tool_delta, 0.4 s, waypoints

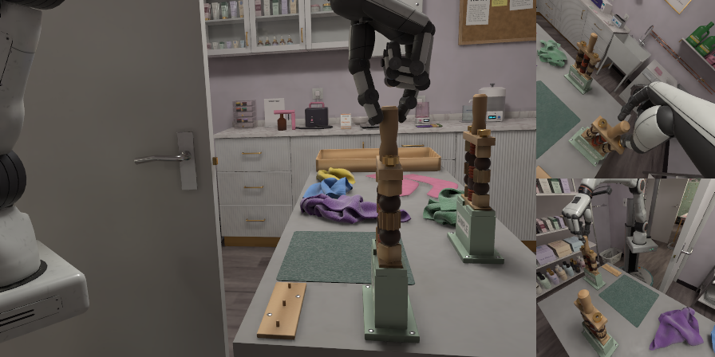R 182 48 701, -1 100 0, 100 1 4, 11, tips 6 44 177, 34 89 178, 9 63 99, -14 59 88, -31 58 79. Base. Camera 1187, -1 20 98, 100 5 0

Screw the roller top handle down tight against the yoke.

R500500499500500500489t503517499i500483497m500500498r500500500l500500499 B499500500
